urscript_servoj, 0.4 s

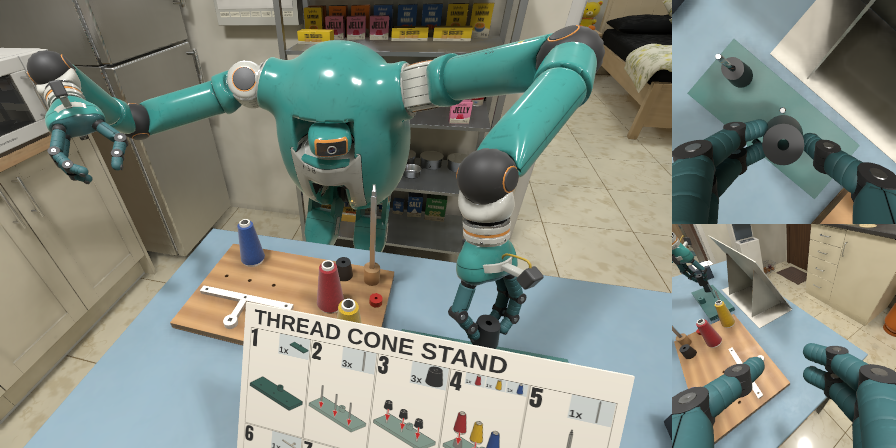R joints 56 70 4 100 103 -77 69, 556 -264 1128, 48 69 -53, 82 -57 0, 34, tips 0 -26 146, 12 25 147, -12 25 147. L joints 126 82 -117 93 -86 65 -15, 568 408 947, 22 19 -96, 65 -76 0, 29, tips 0 24 145, 12 -22 147, -12 -22 147. Torso joints 433. Base. Camera 962 313 1409, -75 -27 -60, -30 95 -4
servoj([0.9832, 1.2192, 0.0611, 1.7444, 1.7895, -1.3382, 1.2048]) # right
rq_move(186) # right
set_thumb([0.000, -0.026, 0.146]) # right
set_index([0.012, 0.025, 0.147]) # right
set_middle([-0.012, 0.025, 0.147]) # right
servoj([2.2059, 1.4262, -2.0341, 1.6299, -1.4952, 1.1428, -0.2553]) # left
rq_move(197) # left
set_thumb([0.000, 0.024, 0.145]) # left
set_index([0.012, -0.022, 0.147]) # left
set_middle([-0.012, -0.022, 0.147]) # left
set_torso([0.433])
set_base([0.000, 0.000, 0.0000])

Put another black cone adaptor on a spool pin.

servoj([0.9838, 1.2185, 0.0602, 1.7432, 1.7892, -1.3384, 1.2041]) # right
servoj([2.1838, 1.4047, -2.0245, 1.5632, -1.4618, 1.1450, -0.3105]) # left
rq_move(227) # left
set_thumb([0.000, 0.018, 0.143]) # left
set_index([0.012, -0.018, 0.146]) # left
set_middle([-0.012, -0.017, 0.146]) # left
